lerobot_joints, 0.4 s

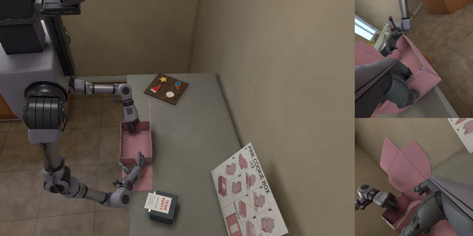R joints -13 7 54 -64 75 118, 288 -103 75, -15 98 -14, 97 17 15, 96, tips 15 -12 123, 26 105 125, 5 106 125, -11 40 66, -27 38 60. L joints -11 11 91 -131 75 71, 332 143 43, 23 0 -97, 11 99 3, 8, tips 15 -39 123, 22 -62 123, 5 -62 123, -12 -44 57, -28 -40 51. Torso joints 579. Base. Camera 266 -819 1252, 22 61 -76, 97 -24 8
{"right_j1.pos": -13.0, "right_j2.pos": 7.1, "right_j3.pos": 54.5, "right_j4.pos": -63.7, "right_j5.pos": 74.9, "right_j6.pos": 118.0, "right_grip.pos": 100, "right_thumb_x.pos": 15.4, "right_thumb_y.pos": -12.2, "right_thumb_z.pos": 123.0, "right_index_x.pos": 25.8, "right_index_y.pos": 104.5, "right_index_z.pos": 124.8, "right_middle_x.pos": 5.0, "right_middle_y.pos": 106.2, "right_middle_z.pos": 125.0, "right_ring_x.pos": -11.3, "right_ring_y.pos": 40.1, "right_ring_z.pos": 66.2, "right_little_x.pos": -27.1, "right_little_y.pos": 37.7, "right_little_z.pos": 59.8, "left_j1.pos": -10.8, "left_j2.pos": 11.1, "left_j3.pos": 90.9, "left_j4.pos": -130.8, "left_j5.pos": 75.0, "left_j6.pos": 70.9, "left_grip.pos": 8, "left_thumb_x.pos": 14.9, "left_thumb_y.pos": -39.2, "left_thumb_z.pos": 122.7, "left_index_x.pos": 21.9, "left_index_y.pos": -62.3, "left_index_z.pos": 123.3, "left_middle_x.pos": 5.0, "left_middle_y.pos": -62.0, "left_middle_z.pos": 123.4, "left_ring_x.pos": -11.9, "left_ring_y.pos": -44.3, "left_ring_z.pos": 56.5, "left_little_x.pos": -27.8, "left_little_y.pos": -40.4, "left_little_z.pos": 50.9, "t1.pos": 578.6, "forward.pos": 0.0, "left.pos": 0.0, "turn_left.pos": 0.0}

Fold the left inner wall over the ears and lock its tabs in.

{"right_j1.pos": -13.2, "right_j2.pos": 7.2, "right_j3.pos": 54.6, "right_j4.pos": -63.7, "right_j5.pos": 74.8, "right_j6.pos": 118.4, "right_grip.pos": 100, "right_thumb_x.pos": 15.2, "right_thumb_y.pos": -12.2, "right_thumb_z.pos": 123.1, "right_index_x.pos": 26.3, "right_index_y.pos": 105.4, "right_index_z.pos": 124.7, "right_middle_x.pos": 5.0, "right_middle_y.pos": 104.8, "right_middle_z.pos": 126.0, "right_ring_x.pos": -11.3, "right_ring_y.pos": 40.1, "right_ring_z.pos": 67.0, "right_little_x.pos": -27.1, "right_little_y.pos": 37.7, "right_little_z.pos": 60.1, "left_j1.pos": -3.0, "left_j2.pos": 11.4, "left_j3.pos": 80.6, "left_j4.pos": -125.1, "left_j5.pos": 85.9, "left_j6.pos": 75.7, "left_grip.pos": 0, "left_thumb_x.pos": 18.4, "left_thumb_y.pos": -65.1, "left_thumb_z.pos": 109.8, "left_index_x.pos": 21.8, "left_index_y.pos": -57.6, "left_index_z.pos": 122.2, "left_middle_x.pos": 5.0, "left_middle_y.pos": -55.3, "left_middle_z.pos": 120.5, "left_ring_x.pos": -11.8, "left_ring_y.pos": -42.6, "left_ring_z.pos": 56.0, "left_little_x.pos": -27.6, "left_little_y.pos": -40.5, "left_little_z.pos": 50.8, "t1.pos": 578.4, "forward.pos": 0.2, "left.pos": 0.0, "turn_left.pos": 0.0}
